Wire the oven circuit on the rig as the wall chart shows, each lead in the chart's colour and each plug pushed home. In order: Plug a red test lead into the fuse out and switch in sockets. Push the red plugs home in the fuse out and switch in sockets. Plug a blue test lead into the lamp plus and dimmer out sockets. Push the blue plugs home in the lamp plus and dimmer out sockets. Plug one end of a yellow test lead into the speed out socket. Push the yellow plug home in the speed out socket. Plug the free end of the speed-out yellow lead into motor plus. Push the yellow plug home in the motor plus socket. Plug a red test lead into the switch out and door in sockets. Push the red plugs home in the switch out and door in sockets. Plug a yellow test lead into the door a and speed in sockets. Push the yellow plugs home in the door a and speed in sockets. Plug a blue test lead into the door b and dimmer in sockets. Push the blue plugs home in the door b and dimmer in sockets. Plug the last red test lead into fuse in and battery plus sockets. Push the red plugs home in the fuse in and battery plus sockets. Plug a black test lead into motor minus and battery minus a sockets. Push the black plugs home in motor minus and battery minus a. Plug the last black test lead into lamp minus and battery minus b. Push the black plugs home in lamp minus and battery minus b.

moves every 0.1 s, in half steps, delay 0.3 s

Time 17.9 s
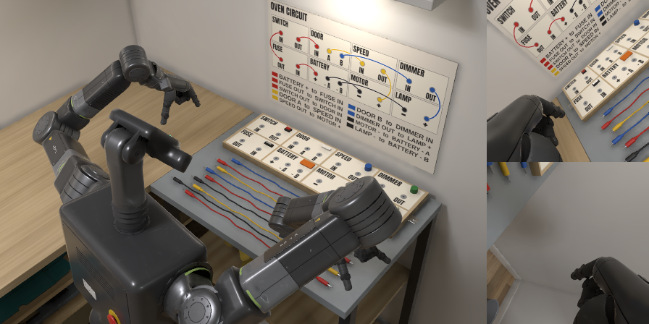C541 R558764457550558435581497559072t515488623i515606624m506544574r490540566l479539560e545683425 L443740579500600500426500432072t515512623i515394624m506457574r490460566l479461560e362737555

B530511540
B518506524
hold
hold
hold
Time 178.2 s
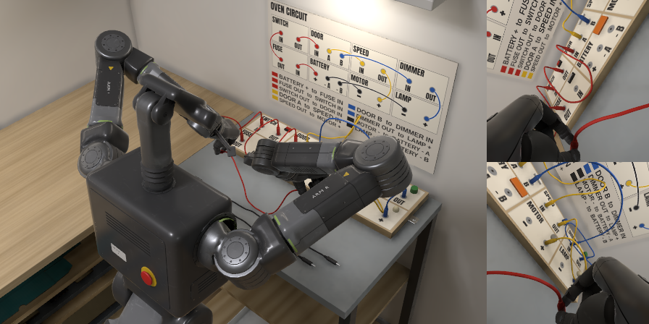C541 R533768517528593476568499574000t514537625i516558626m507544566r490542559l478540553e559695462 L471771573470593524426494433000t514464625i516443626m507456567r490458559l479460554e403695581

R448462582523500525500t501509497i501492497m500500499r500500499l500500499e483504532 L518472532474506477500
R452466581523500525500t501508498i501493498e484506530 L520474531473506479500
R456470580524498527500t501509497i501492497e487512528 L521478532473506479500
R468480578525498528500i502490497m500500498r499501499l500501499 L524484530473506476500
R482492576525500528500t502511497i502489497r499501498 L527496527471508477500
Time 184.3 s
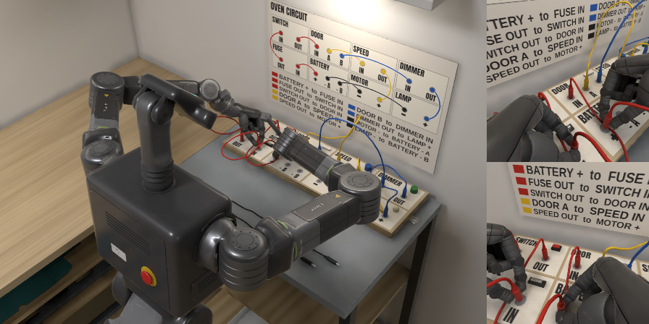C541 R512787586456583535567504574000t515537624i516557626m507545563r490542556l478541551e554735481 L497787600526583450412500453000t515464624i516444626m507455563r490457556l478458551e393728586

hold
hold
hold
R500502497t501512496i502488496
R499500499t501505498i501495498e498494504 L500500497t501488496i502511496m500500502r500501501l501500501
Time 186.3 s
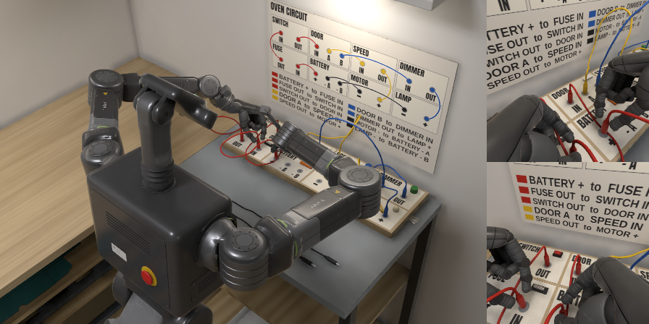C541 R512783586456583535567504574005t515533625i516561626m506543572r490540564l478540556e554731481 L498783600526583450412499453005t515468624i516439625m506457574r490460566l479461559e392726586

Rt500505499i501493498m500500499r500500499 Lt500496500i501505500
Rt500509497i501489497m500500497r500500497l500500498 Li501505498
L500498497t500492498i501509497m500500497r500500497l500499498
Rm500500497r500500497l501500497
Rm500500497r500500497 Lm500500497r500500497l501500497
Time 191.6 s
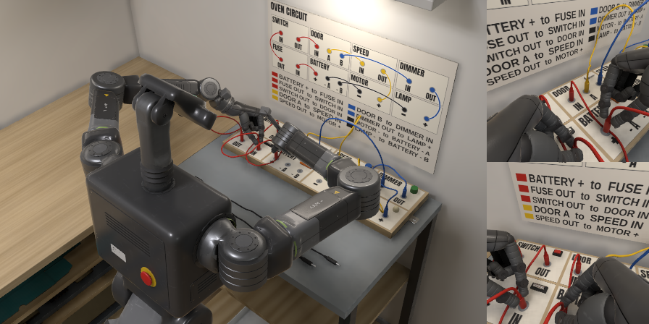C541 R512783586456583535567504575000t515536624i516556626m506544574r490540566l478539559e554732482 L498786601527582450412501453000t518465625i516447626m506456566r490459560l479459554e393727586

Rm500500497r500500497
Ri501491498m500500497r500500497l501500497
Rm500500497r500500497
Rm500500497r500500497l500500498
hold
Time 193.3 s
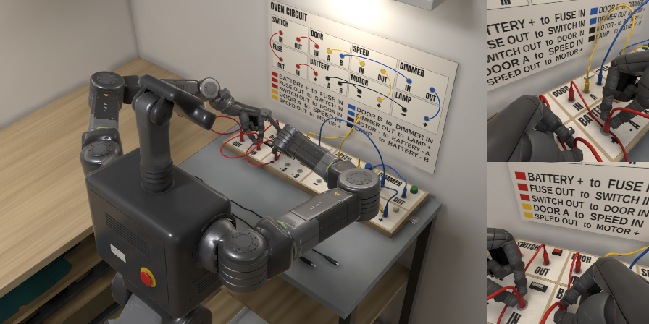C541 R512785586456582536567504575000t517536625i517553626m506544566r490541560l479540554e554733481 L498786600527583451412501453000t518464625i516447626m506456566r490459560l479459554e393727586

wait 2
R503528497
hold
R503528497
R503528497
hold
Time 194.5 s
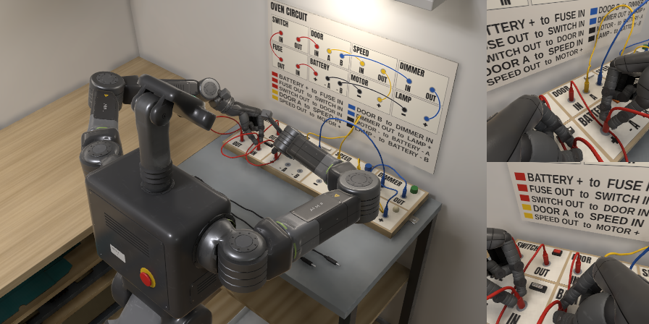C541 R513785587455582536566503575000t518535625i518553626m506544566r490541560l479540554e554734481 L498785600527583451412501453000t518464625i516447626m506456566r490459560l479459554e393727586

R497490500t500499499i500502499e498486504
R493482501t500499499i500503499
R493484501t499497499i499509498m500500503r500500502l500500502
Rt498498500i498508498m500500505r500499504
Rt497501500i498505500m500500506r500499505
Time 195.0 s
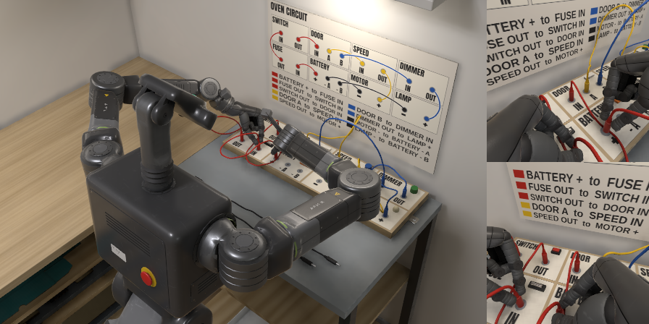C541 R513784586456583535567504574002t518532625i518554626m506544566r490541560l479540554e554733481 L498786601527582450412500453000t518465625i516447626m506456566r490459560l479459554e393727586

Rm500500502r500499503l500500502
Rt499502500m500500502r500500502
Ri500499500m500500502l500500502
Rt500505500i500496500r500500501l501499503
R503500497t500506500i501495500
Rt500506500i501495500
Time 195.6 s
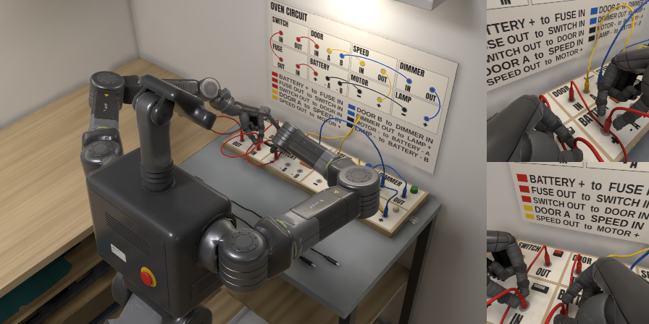C541 R512783587456583535567504575006t515532625i516562626m506544573r490540565l478540557e554731482 L498786601527582450412501453000t518465625i516447626m506456566r490459560l479459554e393727586

R503502497t500506500i501494500
Rt499500499i500495500
Rt500504499i500497499
Rt500510497i501492497m500500499r500501499l500500499
Rm500500497r500500497l500500497
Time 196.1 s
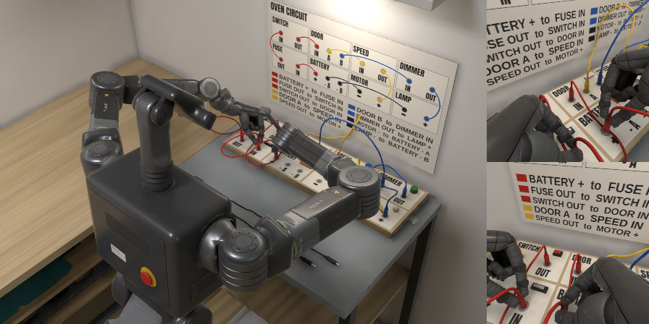C541 R512783586456583535567504575000t516538625i517556626m506544574r490540566l479539560e554732482 L498786601527582450412501453000t518465625i516447626m506456566r490459560l479459554e393727586

hold
Rm500500497r500500497l500500497
Rm500500497r500500497
Rm500500497l500501498
R500504500
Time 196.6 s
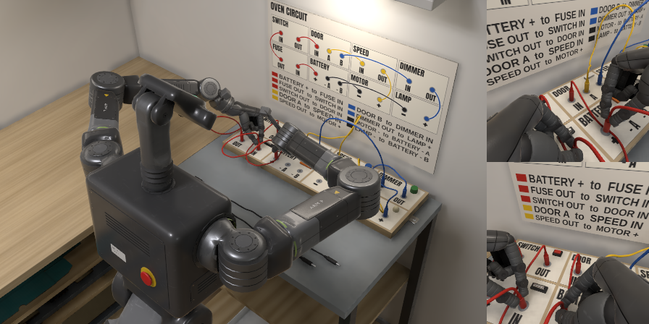C541 R512783586456583535567504575000t516538625i516555626m506544571r490540563l479539557e554732482 L498786601527582450412501453000t518465625i516447626m506456566r490459560l479459554e393727586

R500508500m500500498r499501499l500501498
R500512500
R501518499
R500520497m500500499r500501499
R502524496
R502524496
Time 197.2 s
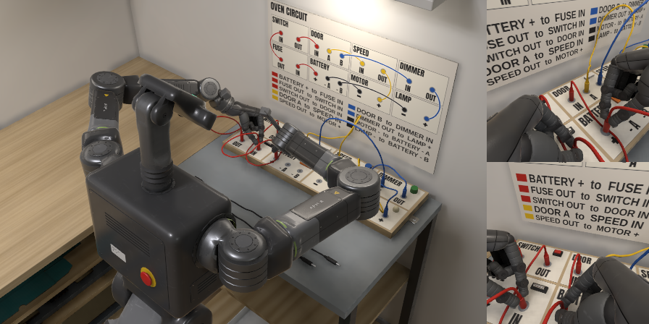C541 R512784586456582535567504575000t516538625i516555626m507544567r490541560l478541554e554732482 L498786600527583451412501453000t518465625i516447626m506456566r490459560l479459554e393727586

R502528496
R502528496
hold
hold
R503528497
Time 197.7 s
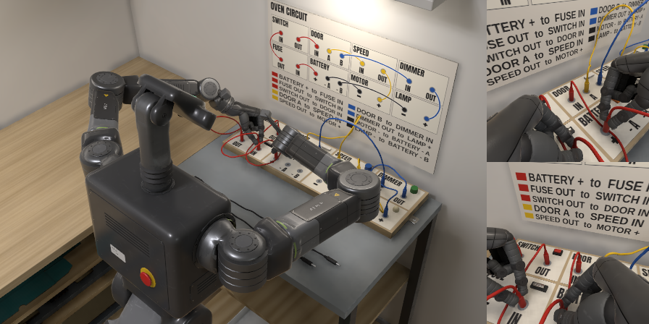C541 R512785586456582536566503575000t518538625i517555626m507544566r490541559l478541553e554734481 L498786600527583451412501453000t518464625i516447626m506456566r490459560l479459554e393727586

hold
hold
R502528496
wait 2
R502522496499500499500t498505499i500496499 L497514497t498492497i501506498m500500501r500499500
R502516496500500497500t499500500i500499500 L497508497t497497498i500501499m500500502r500500502l500500502
R502508496500500497500t500499500i500501500 L500502497t497502499i499495500m500500505r500500504
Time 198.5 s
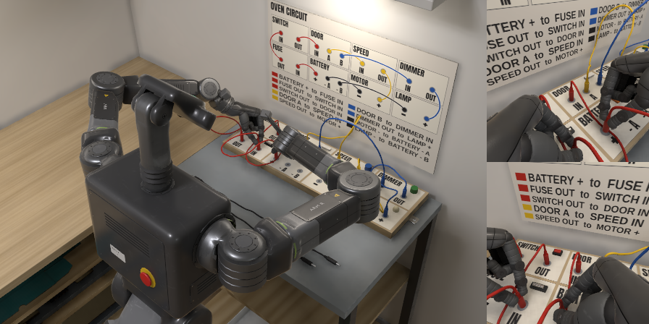C541 R512785586456582536566503575000t518537625i517555626m507544566r490541559l478541553e554734481 L498786600527583451412501453000t518464625i516447626m506456566r490459560l479459554e393728586

R500504497501500499500t500499500i500502500 L500496500t498503500i499493500m500500504l501502504
R494500503504500499500t499500499i500501499 L492490510t498503500i499493500r500499503
R490502504t500499499i500502499 L488482519m500500502r500500502l500501503
R487508504t498497499i499505500m500500502r500500502l500500502e489502512 L486480521i500498500m500500502r500500502
R488512505t498498499i499504500m500501504l500500503 L489486515m500500502
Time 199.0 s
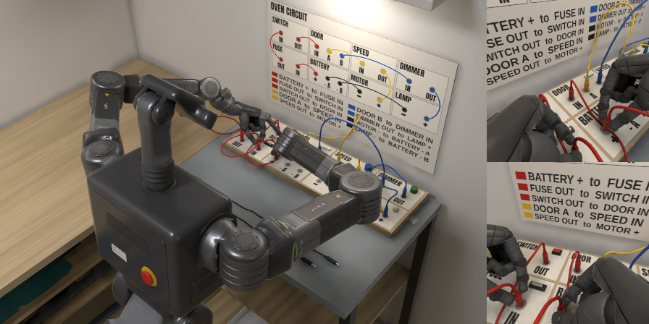C541 R512786587457582538566501575002t518534626i517557626m507544566r490541559l478541553e554735481 L498786601526583450412499453003t516467625i516441626m506456571r490459563l479461557e393727586

R494516503i499502500 L494492508m500500502r500501501
R499518499t499501500m500501503r500500502 L499496501
R501516499t499501500l500500502
R500514497t499501500m500500502r500500502
R502508496r500500502
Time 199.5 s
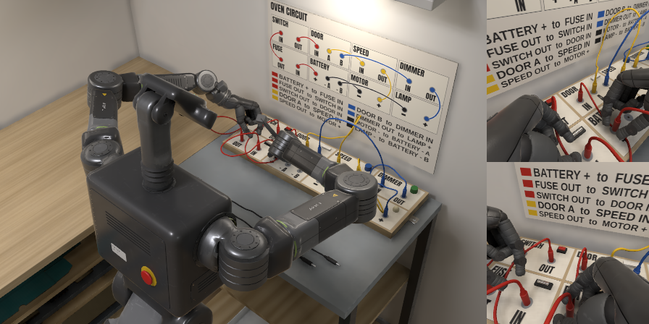C541 R510789588457582538566500575006t516532624i516561625m507545570r490541561l478541556e553736482 L495782605526583450412499453005t515468624i516439625m506456574r490459566l478461559e392727586

R503504494m499500502r500500502
R508504490t498500500m499499501l501499501
R512504486m500499501r500499501
R516504485m500499501r500499501
R518504484t497499500r500499501l500499501
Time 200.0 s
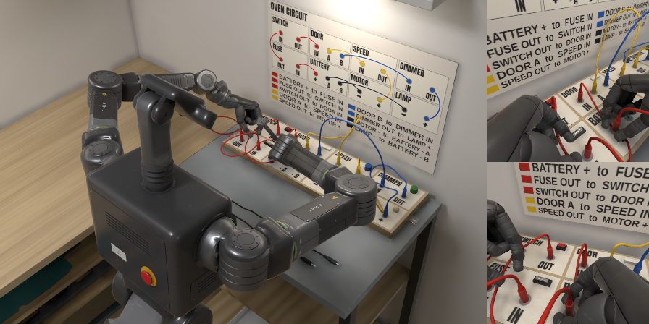C541 R510791588457582539566500575005t517533624i516561625m506545573r490541564l478541558e552738482 L495782605526583450412499453005t515468624i516439625m506456574r490460566l478461559e392727586

R516504482t496499500
R516502482
R515502484t495499500
R515504487e508494490
R510504491
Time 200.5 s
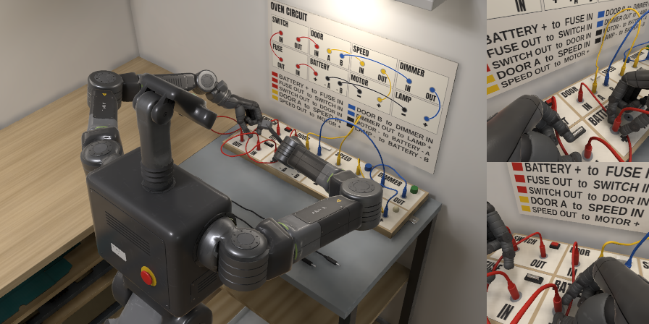C541 R514791585457581539566500575004t517533624i516560625m506543574r490540566l478539559e555738479 L495782605526583450412499453005t515468624i516439625m506456574r490460566l478461559e392727586

hold
R503504494t494498500
hold
Ri499501501
R502498496t494498500
R502490496t494498500
R499480499t495498500
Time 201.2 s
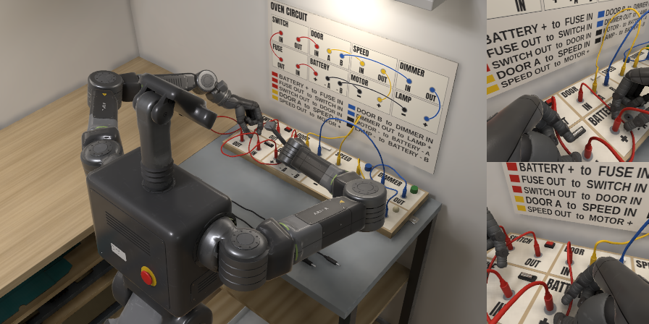C541 R516791583457581539566500575004t516533624i516561625m506543574r490540566l478539560e557737477 L495782605526583450412499453005t515468624i516439625m506456574r490460566l478461559e392727586

R494472503
R490468507t502500500i500500499
R487470509t504501500
R485478511t504501500
R485490511
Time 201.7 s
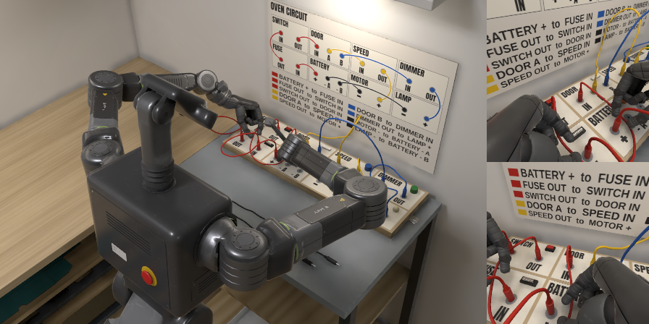C541 R515787584457582538567500575006t510532624i515561626m506543574r490540566l478539560e557736477 L495782605526583450412499453005t515468624i516439625m506456574r490460566l478461559e392727586

R490496507
hold
hold
R500498497
hold
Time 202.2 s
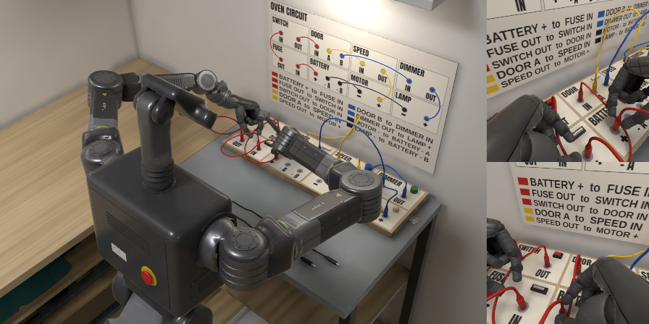C541 R512784587457582538566500575005t514532624i516561625m506544574r490540566l478539560e555734480 L495782605526583450412499453005t515468624i516439625m506456574r490460566l478461559e392727586

hold
hold
hold
R499496496
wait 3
Rt500503500i500498500
Rt501505500i501496500
R503498497
Rt500504500i500496500
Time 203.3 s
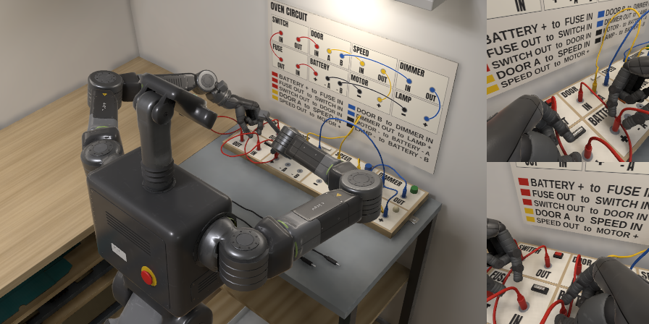C541 R512784586457582538566500575005t514533624i516561625m506544574r490540566l478539560e554734480 L495782605526583450412499453005t515468624i516439625m506456574r490460566l478461559e392727586

Ri500496500
Rt500499500i500496500
Rt500504499i500498499
Rt501507498i501496498m500500497r500500498l501501498
Rr500500497
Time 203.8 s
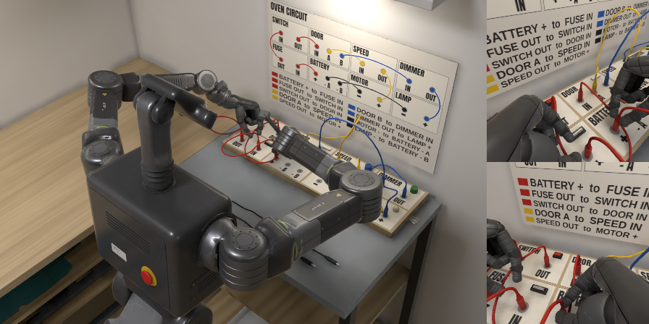C541 R512784586457582538566500575000t515537625i516556626m506544574r490540566l478539560e555734480 L495782605526583450412499453005t515468624i516439625m506456574r490460566l478461559e392727586

Rt500507498i501495498m500500497r500500497l501500497
Rm500500497r500500497l500500498
Rm500500497r500500497l500500498
Rm500500497l500500498
hold
Rm500500498r500501499l500501498
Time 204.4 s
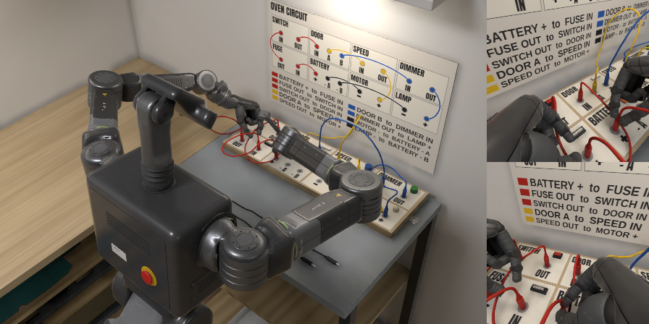C541 R512784586457582538566500575000t515538624i516555625m506544570r490540562l479540556e555734480 L495782605526583450412499453005t515468624i516439625m506456574r490460566l478461559e392727586

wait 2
R499502496r500501499
R497508497
R499512496e497502503
R499514496
R502518496
R502520496
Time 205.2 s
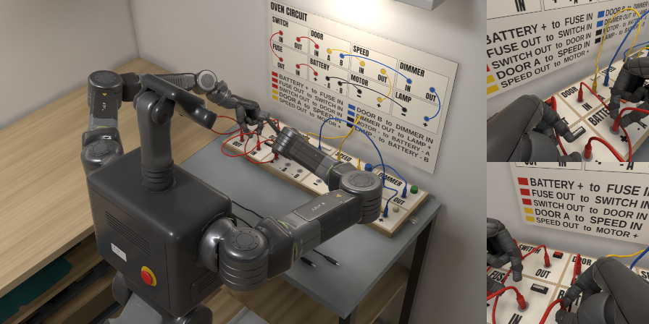C541 R512784586457582539566500575000t515538624i516555625m506544567r490541559l478541553e555734480 L495782605526583450412499453005t515468624i516439625m506456574r490460566l478461559e392727586

R502520496 L501498499
R502520496
R500520494
R500520494
hold
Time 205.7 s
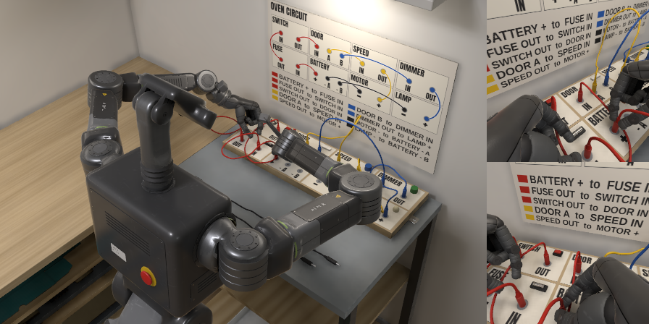C541 R512786586457581539566499575000t517538624i517555625m506544567r490541559l478541553e554735480 L495782605526583450412499453005t515468624i516439625m506456574r490460566l478461559e392727586

hold
R500516497t499503499i500497499
R500514497t499500500i500500501
R500506497t500499500i500501500
R500500494t500499500i500502500
R506488489t499499500i500501499
R511478482t499499499i500501499 L497494494
R506468468497500497500 L487486482504498502500
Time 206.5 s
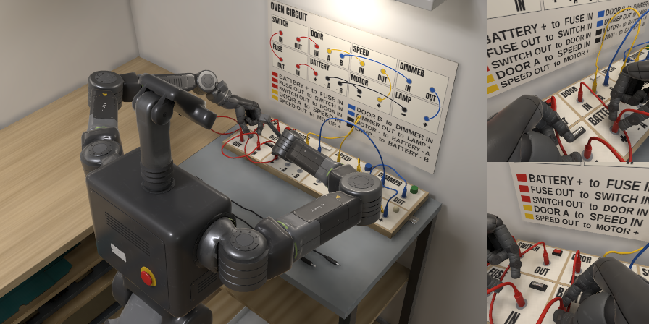C541 R512786586457582539566500575000t518536625i517558626m506544566r490541559l478541553e555735480 L495783605526583450412499453005t515468624i516439625m506456574r490460566l478461559e392727586

R494464454493500493500t498498500i499501500m500500502r500500502l500499502e515464484 L475476469507498505500
R472454442491500490500i499502501r500500503l500499504e509452492 L458462454511498509500i500501500e450456486
R454450434487500485500m500500502r500500504e501444501 L446452441515496514500
R453446430484500482500t499499500m500500502l501499504e494440508 L444448438519496515500
R462450432483500481500m500500502r500500502e490440509 L449454444520496517500
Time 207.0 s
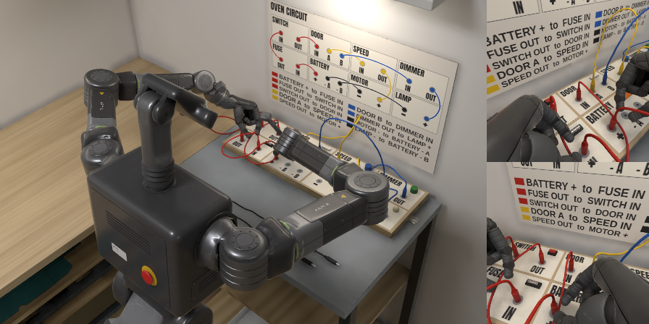C541 R513781580459583537567500575002t517534624i516559625m506544567r490541559l478540554e558731477 L493781603525584453412499452005t515468624i516439625m506456574r490460566l478461559e388724585

R486456434480500478500m500500502r500500502e490434501 L464462457523496520500
R510464440477500475500m500500502e490438498 L479470471527494521500
R527468443475500472500m500500502r500499501 L490476480529494523500
R537472445473502470500m500500502r500499501 L494482484530494524500
R540470445473502470500m500500502 L495480488530494524500
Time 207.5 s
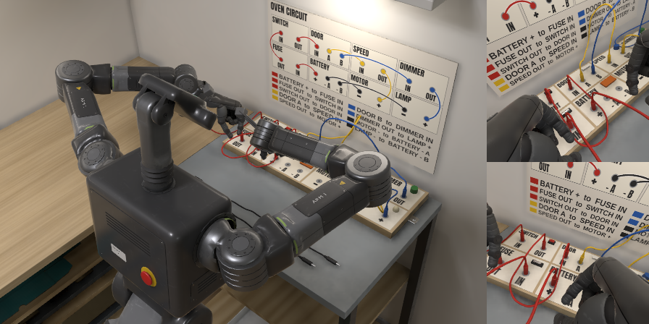C541 R505770563473593525567499574005t515533624i516561626m506544570r490541564l479539559e557715477 L479770590515594468414496448005t515468624i516440626m506456574r490460566l478461559e375713580

R540474445473500470500m500500502 L495482488530494524500
R542482446475500472500e494458487 L495488488531494523500
R548492443473500470500m500500501e495462486 L495494488531494523500
R555506442475502472500e498478489 L493506493530492524500
R560518441473502470500e502484487 L493514493530492524500
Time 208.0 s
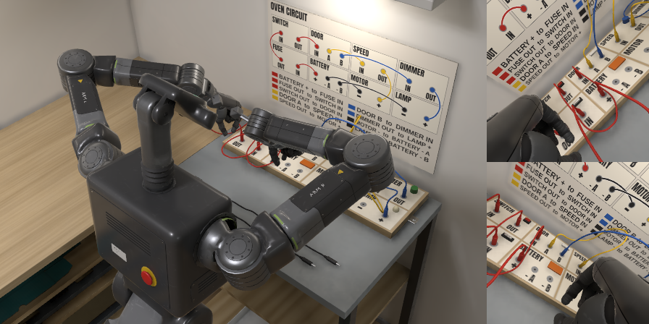C541 R514763549498600504567499574005t515533624i516561626m506544573r490540566l479539559e556703474 L477765588497600494419494442005t515468624i516440626m506456574r490460566l478461559e380705580

R562526441475500472500 L493520493531494523500
R564532440475500472500 L490526492530494524500
R567528440475502472500 L493524495531494523500
R564530440473502470500 L493524493531494523500e575506508
R565532438473500470500e503500494 L493524493531494523500e580512506
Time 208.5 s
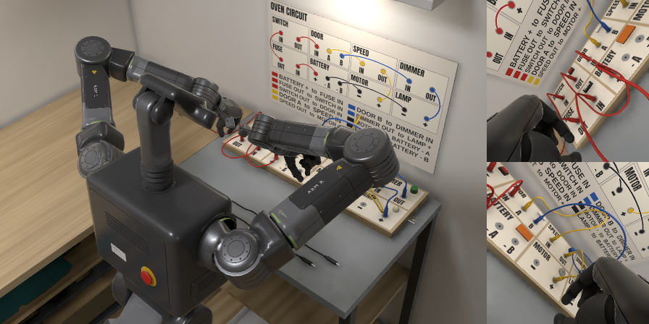C541 R529765533523595481567499574005t515533624i516561626m506543574r490540566l479539559e556697470 L474768587476595520424494435005t515468624i516440626m506456574r490460566l478461559e393698581

R564532440475500472500e503500494 L493526495530492524500
R560534444476500470500 L493530495530492524500
R552542450477500472500 L493536495529494523500
R537548464477500475500 L496542496526494520500
R525548477480502478500 L497546497525494518500
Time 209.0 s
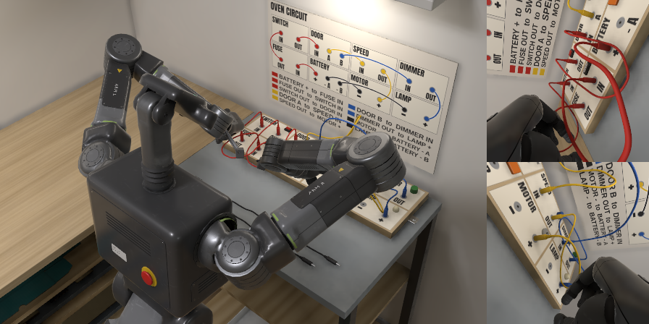C541 R547773517545580460567498574005t515533624i516561626m506543574r490540566l479539559e558697467 L471774587456579542429498430005t515468624i516440626m506456574r490460566l478461559e412698582

R514542485484502482500 L499542499519496512500
R506528492492500488500 L500528497512498508500
R500512494497500494500 L500512497507500505500
hold
R499498499499500499500 L499498499
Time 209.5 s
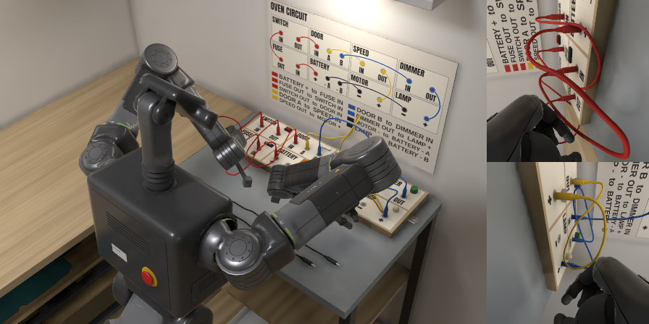C541 R557784508560560447568498574005t515533624i516561626m506543574r490540566l479539559e556705474 L470784587442560555432502426005t515468624i516440625m506456574r490460566l478461559e433706581

hold
hold
hold
L499498499
R500498497 L497500500
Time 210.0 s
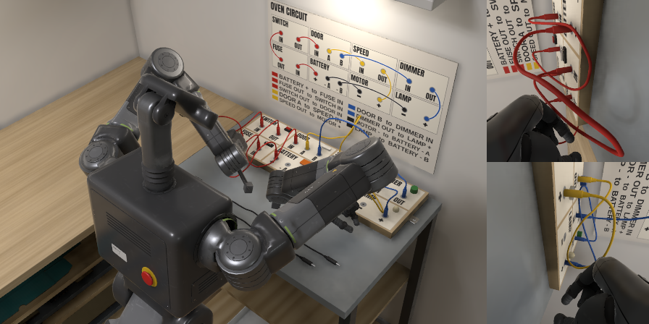C541 R558786508562557446567497574005t515533624i516561626m506543574r490540566l479539559e556706476 L470786587441557557432503426005t515468624i516440625m506456574r490460566l478461559e435708580

hold
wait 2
B496500500
B483500500
B467500501
B456500501
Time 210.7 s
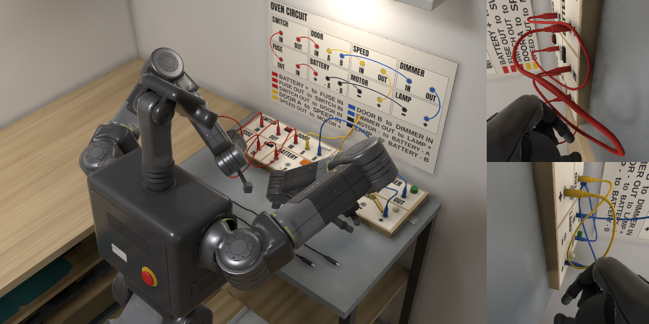C541 R558786508562557446567497574005t515533624i516561626m506543574r490540566l479539559e556706476 L470786588441557557432503426005t515468624i516440625m506456574r490460566l478461559e435708580

B453500501
L499498499 B459500501
B473500501
hold
hold
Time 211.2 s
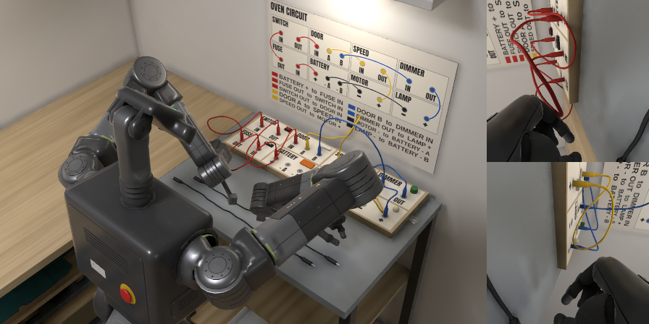C541 R545785494562557446567497574005t515533624i516561626m506543574r490540566l479539559e544706463 L457785574441557557433503426005t515468624i516440626m506456574r490460566l478461559e423708567

hold
hold
hold
hold
hold
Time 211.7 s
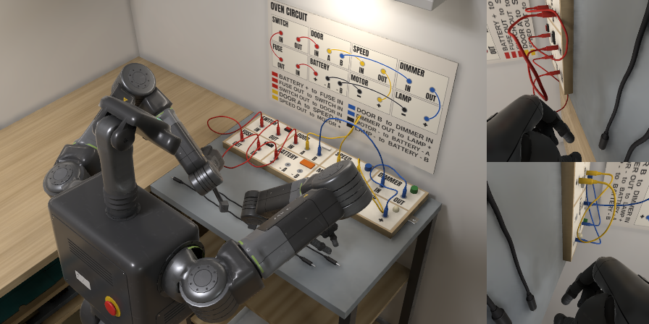C541 R542786491562557446567498574005t515533624i516561626m506543574r490540566l479539559e540707458 L454787570440557556433502426005t515468624i516440626m506456574r490460566l478461559e418708562

hold
hold
hold
hold
hold
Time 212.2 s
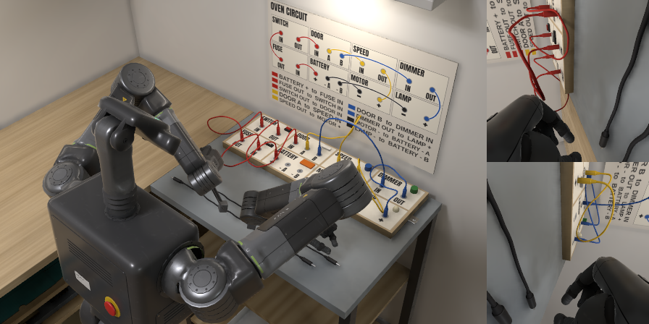C541 R541786490562557446567497574005t515533624i516561626m506543574r490540566l479539559e540706458 L453786570440557556433503426005t515468624i516440625m506456574r490460566l478461559e418708562

R499504499 L499504499
R499512499 L499512499
R499526499 L499524499
R499534499 L497532497500498500500
R499538499 L499536496
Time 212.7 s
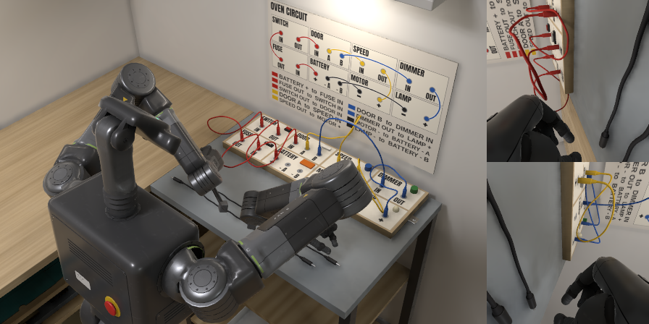C541 R541786490562557446567497574005t515533624i516561626m506543574r490540566l479539559e540707458 L453786570440557556433503426005t515468624i516440626m506456574r490460566l478461559e418708562

R499536499 L500536497
R497528497 L499528499
R497520497 L499520499
R499510499 L499510499
L499504499
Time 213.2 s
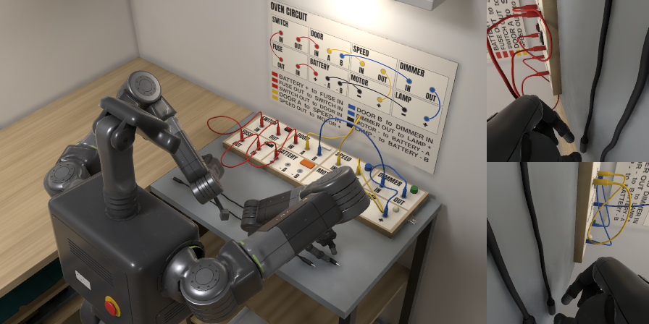C541 R541795490562557446567497574005t515533624i516561626m506543574r490540566l479539559e539713461 L453795569440557556433503425005t515468624i516440625m506456574r490460566l478461559e421715563

R500502497 L499502499t501499500
Li500499500
hold
Rt501500500
Lt502500500
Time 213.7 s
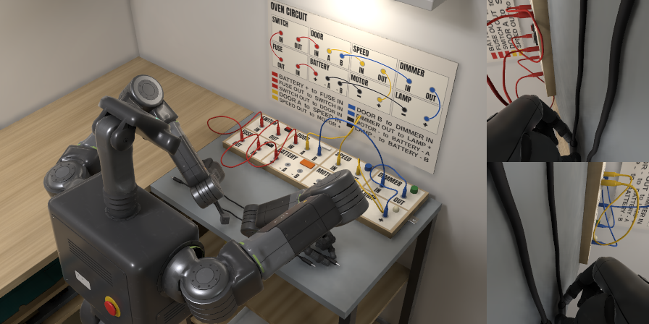C541 R541798490562557446567497574005t514533624i516561626m506543574r490540566l479539559e539716462 L453798569440557556433503425005t514468624i516440625m506456574r490460566l478461559e422717563

Rt501505500i500495500 Lt501495500i500504500
hold
Rt501505500i501494500 Lt501494500i500505500
R500500497t501501500 Li501507500
Rt501504499i501493498m500500499 Lt501496499i501505499
Rt502509497i502489496m500500497r500500497l500500498 Lt502492497i502509496m500500497r500500498l501500498
Rl501500497 Lt502490497i502509496r500500497
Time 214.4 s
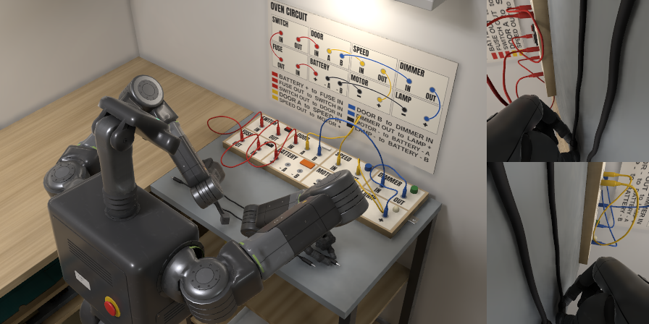C541 R541798490562557446567497574001t514536625i516559626m506543574r490540566l479539559e539716462 L453798569440557556433503425001t514464625i516441626m506456574r490460566l478461559e422717563

Rt501510497i502489496m500500497r500500497 Lt502489497i502512496m500500497l501499497
Rm500500497r500500497l501501497 Lt501490497m500500497r500500497
Rm500500497 Lm500500497r500500497l500500498
Rm500500497r500500497l500500498 Lm500500497l500500498
R499500499m500500497r499500497l500500498 L497500497t502491497m500500497r500500497l500500498
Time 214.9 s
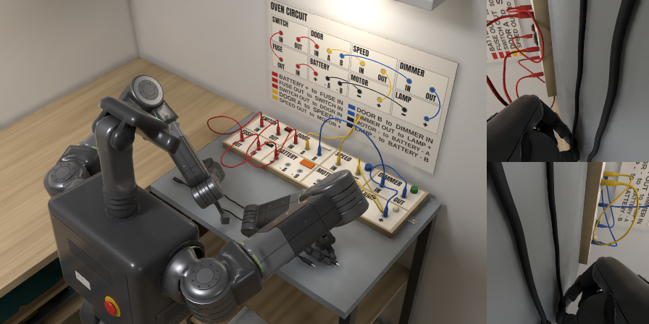C541 R541798490562557446567497574000t514537624i516558626m506544571r491540562l480539556e539716462 L453798570440557556433503425000t514462624i516441626m506456571r490460563l479460556e422717563

R499494499 L497494497497500500500
R496484498500500503500m500500497r500501498l500501498e500484497 L499484496m500500497r500499497l500499498e494482500
R494464503504498507500t501508498i501490497m500500497e505466485 L503466495493502495500t501492498i502510497m500500497l500499498e483466502
R490448507509496513500t501505499i501493498m500501498r500502499l500501499e513454470 L508448491486504491500t501494498i501507498r499499499e466454504
R488434508514496522500m500500501r499501501l500501501e520446450 L511434488480506486500m500500501r499499501l500500501e443448508
R487426509517496528500i501494498m500500503l500500502e524442433 L512426487473510484500i501506498e426442510
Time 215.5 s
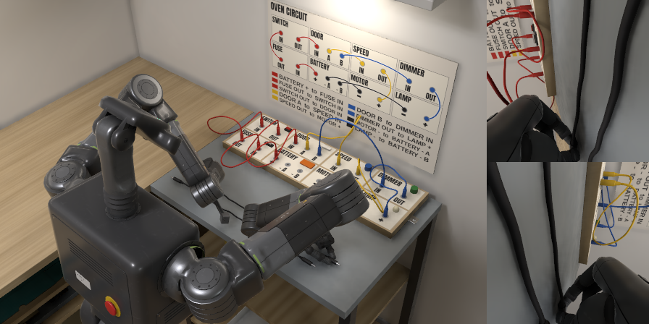C541 R541797490562557446567498574000t514537624i516557626m507544566r490540558l479540553e539715461 L453797569440558555433502425000t514463625i516442626m506456566r491460559l479460553e421716563

R488428516518494529500r500500502e524450428 L518428490470510481500m500500502r500500502l500500502e417448507
R490432522520492531500e523462426 L524432494469510480500
R497442535519492534500e521474430 L534442502466510480500
R502452544519494534500e519486440 L542452508467512481500
R506460551521494532500e515496451 L547460514469512480500m500500501
